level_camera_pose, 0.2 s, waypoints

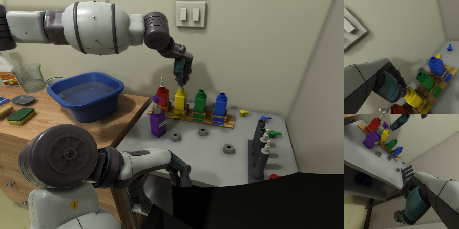R -19 395 248, 35 92 -17, 68 -12 72, 50, tips 22 23 154, 30 93 155, 6 93 154. L 34 337 739, 0 100 9, -59 7 -80, 0, tips 22 -47 153, 31 -65 155, 5 -66 155. Base. Camera 1306, -1 57 82, 100 2 0
R495599312535592483568488572050t500500500i500500500m500500500 L509584435500600509441507420000t500500500i500500500m500500500 B500500500

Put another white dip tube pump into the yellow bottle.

Ri500499500 L509586435500600509441508420001t500492497i499504498m501504498
